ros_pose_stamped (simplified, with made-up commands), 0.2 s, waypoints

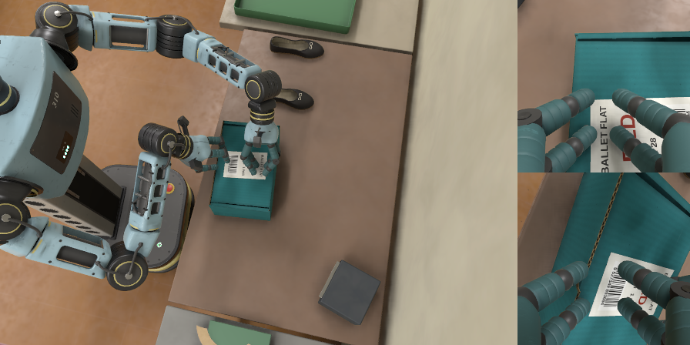R 453 22 129, 47 19 -86, 80 33 50, 23, tips 19 -20 131, 19 20 131, -19 20 131, -19 -20 131. L 568 2 129, 0 -64 -77, -100 4 -3, 14, tips 19 15 131, 19 -15 131, -19 -14 131, -19 13 130. Base. Camera 643 -378 1158, -7 33 -94, 100 9 -4
right_pose: {position: {x: 0.4533, y: 0.0222, z: 0.1286}, orientation: {x: 0.537, y: 0.802, z: 0.216, w: 0.146}}
right_gripper: {position: 0.0235}
right_thumb: {thumb_x: 0.0186, thumb_y: -0.0201, thumb_z: 0.1309}
right_index: {index_x: 0.0186, index_y: 0.0196, index_z: 0.1312}
right_middle: {middle_x: -0.0186, middle_y: 0.0201, middle_z: 0.1313}
right_ring: {ring_x: -0.0186, ring_y: -0.0203, ring_z: 0.1309}
left_pose: {position: {x: 0.5685, y: 0.0018, z: 0.1287}, orientation: {x: 0.646, y: -0.682, z: 0.246, w: 0.236}}
left_gripper: {position: 0.0136}
left_thumb: {thumb_x: 0.0186, thumb_y: 0.0145, thumb_z: 0.1310}
left_index: {index_x: 0.0186, index_y: -0.0152, index_z: 0.1307}
left_middle: {middle_x: -0.0186, middle_y: -0.0137, middle_z: 0.1306}
left_ring: {ring_x: -0.0186, ring_y: 0.0133, ring_z: 0.1303}
base: {forward: 0.0000, left: 0.0000, turn_left: 0.000}

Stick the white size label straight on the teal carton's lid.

right_pose: {position: {x: 0.4547, y: 0.0227, z: 0.1281}, orientation: {x: 0.538, y: 0.801, z: 0.216, w: 0.147}}
right_gripper: {position: 0.0236}
right_thumb: {thumb_x: 0.0185, thumb_y: -0.0203, thumb_z: 0.1310}
right_index: {index_x: 0.0186, index_y: 0.0200, index_z: 0.1306}
right_middle: {middle_x: -0.0186, middle_y: 0.0206, middle_z: 0.1311}
right_ring: {ring_x: -0.0186, ring_y: -0.0206, ring_z: 0.1310}
left_pose: {position: {x: 0.5683, y: 0.0018, z: 0.1241}, orientation: {x: 0.648, y: -0.681, z: 0.245, w: 0.237}}
left_gripper: {position: 0.0141}
left_thumb: {thumb_x: 0.0186, thumb_y: 0.0148, thumb_z: 0.1311}
left_index: {index_x: 0.0186, index_y: -0.0153, index_z: 0.1308}
left_middle: {middle_x: -0.0186, middle_y: -0.0242, middle_z: 0.1341}
left_ring: {ring_x: -0.0186, ring_y: 0.0202, ring_z: 0.1323}
base: {forward: -0.0006, left: 0.0000, turn_left: 0.000}
